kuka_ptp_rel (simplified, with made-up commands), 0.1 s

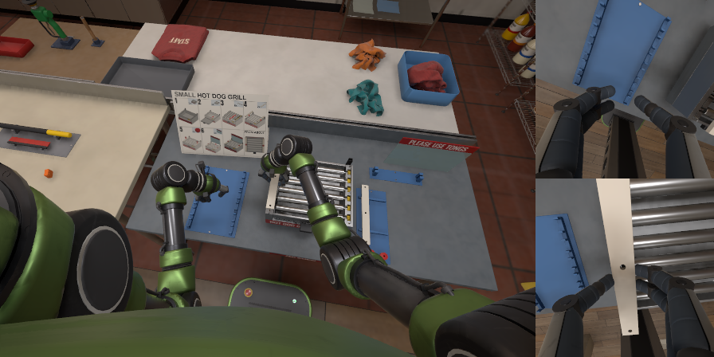R joints -26 18 76 33 -78 114, 525 58 185, 0 -6 -100, 0 -100 6, 24, tips 0 -21 145, 12 20 146, -12 20 146. L joints 21 -13 115 43 -94 93, 414 261 212, 14 0 -99, 34 -94 5, 27, tips 0 22 146, 12 -21 147, -12 -21 147. Torso joints 829. Base. Camera 96 13 1016, 46 8 -88, 17 -99 0

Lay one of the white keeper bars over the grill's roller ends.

R: GRIP(9.6)
L: GRIP(26.4)
